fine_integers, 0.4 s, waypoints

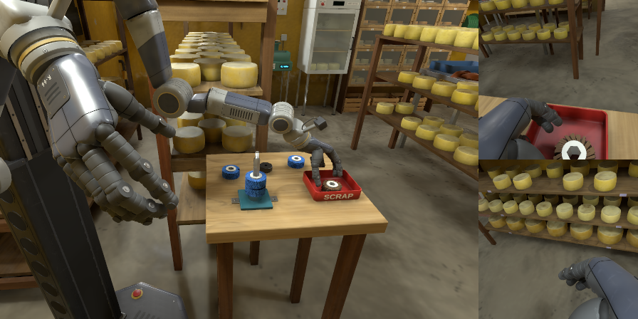R 409 -174 333, 50 47 -73, 46 -85 -24, 96, tips 15 -12 123, 21 106 124, 4 106 125, -13 107 122, -28 104 102. L 605 344 48, 38 -25 -89, -54 -84 1, 78, tips 15 0 124, 24 -93 126, 6 -93 125, -10 -41 61, -22 -40 55. Base. Camera 573 -403 485, -28 83 -48, 95 33 2
40869,-17374,33266,-25522,-5251,-8831,9600,1494,-1202,12307,2112,10563,12425,394,10632,12533,-1255,10667,12163,-2815,10435,10223,60469,34445,4753,28058,-8198,6712,7777,1507,-13,12393,2390,-9309,12559,633,-9269,12531,-991,-4108,6058,-2185,-3968,5533,0,0,0

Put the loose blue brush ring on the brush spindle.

40794,-17389,33286,-25517,-5253,-8847,9600,1492,-1201,12307,2112,10562,12425,393,10631,12533,-1256,10666,12164,-2816,10434,10224,53200,34055,8753,28078,-8212,6634,7771,1511,-22,12401,2377,-9293,12556,635,-9291,12529,-982,-3941,6547,-2144,-3959,5921,50,21,7
